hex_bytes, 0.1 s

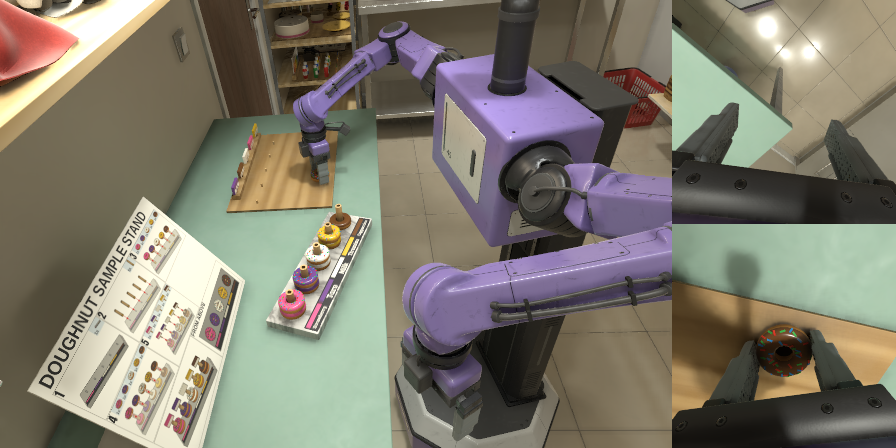R -122 754 1108, 0 100 0, 36 0 -93, 56. L 81 609 321, 0 100 0, 51 0 -86, 94. Base. Camera 780, -6 65 76, 100 10 0

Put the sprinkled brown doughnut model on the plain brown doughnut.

7F08837378008008007D6800800800800800800000800800800
